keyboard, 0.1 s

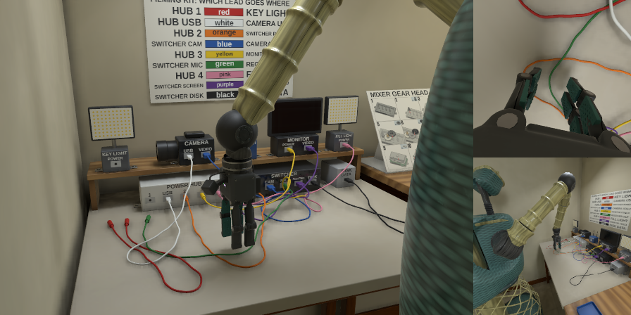R -1 380 758, 0 100 0, -37 0 93, 50. Base. Camera 431, 0 26 97, 100 1 0

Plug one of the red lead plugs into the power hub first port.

> d1 f8 q2 x31
